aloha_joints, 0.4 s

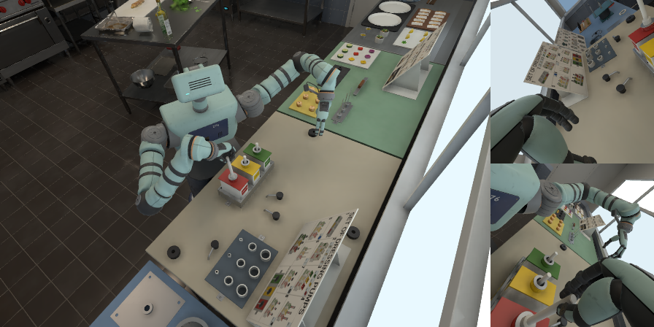R joints 89 40 -24 111 144 -109 29, 378 -11 252, -4 12 -99, -17 98 13, 5, tips 13 30 104, 20 47 105, 6 49 105. L joints 95 121 -59 113 152 -83 8, 412 381 250, 0 0 -100, -82 58 0, 46, tips 13 -10 104, 20 -68 106, 5 -68 105. Torso joints 169. Base. Camera 1020 -205 1019, -59 24 -77, 45 89 -7
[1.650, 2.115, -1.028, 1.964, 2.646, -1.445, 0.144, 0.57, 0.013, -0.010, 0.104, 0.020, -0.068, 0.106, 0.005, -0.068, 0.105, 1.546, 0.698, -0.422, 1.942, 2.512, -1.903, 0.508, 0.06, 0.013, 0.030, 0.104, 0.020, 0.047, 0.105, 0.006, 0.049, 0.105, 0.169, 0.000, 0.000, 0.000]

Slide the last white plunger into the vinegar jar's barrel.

[1.650, 2.115, -1.027, 1.964, 2.646, -1.445, 0.145, 0.57, 0.013, -0.010, 0.104, 0.020, -0.069, 0.106, 0.005, -0.068, 0.105, 1.592, 0.691, -0.474, 1.932, 2.508, -1.920, 0.535, 0.00, 0.013, 0.038, 0.102, 0.019, 0.043, 0.104, 0.006, 0.045, 0.103, 0.169, 0.000, 0.000, 0.000]
